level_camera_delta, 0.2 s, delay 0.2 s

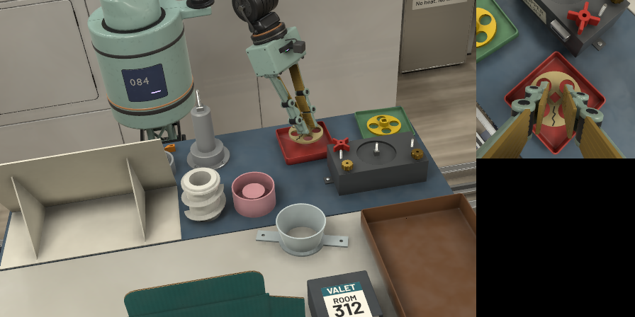R 76 961 1317, 30 91 -27, -67 0 -74, 23. Camera 1037, -6 63 78, 99 10 0

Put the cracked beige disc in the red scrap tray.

R497537499500500500491
